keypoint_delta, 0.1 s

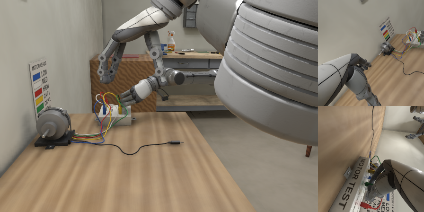R -154 296 974, -87 48 10, -14 -5 -99, 0, tips 18 40 121, 19 61 122, 7 48 68, -11 47 60. L -47 100 533, 0 100 0, 98 0 -20, 104, tips 9 10 133, 25 -112 135, 6 -113 135, -11 -113 131. Camera 1157, 1 29 96, 100 -2 0

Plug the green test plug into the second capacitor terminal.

R499513501501503499501503499t503529485i506474482m500500500r500500500 L499501501499499499499499499
